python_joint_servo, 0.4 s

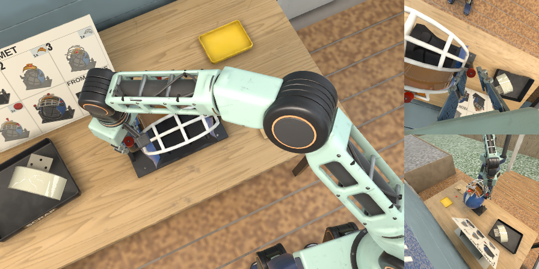R joints -30 53 30 69 -25 65 14, 459 450 1002, 0 1 -100, -73 68 0, 32. Torso joints 434. Base. Camera 115 367 1976, 30 -9 -95, -29 -96 0
arm.servo_j([-0.528, 0.922, 0.515, 1.197, -0.444, 1.128, 0.238])
arm.gripper.move(0.032)
torso.move(0.434)
base.move(0.000, 0.000, 0.000)

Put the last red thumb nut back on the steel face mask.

arm.servo_j([-0.524, 0.895, 0.522, 1.185, -0.432, 1.163, 0.229])
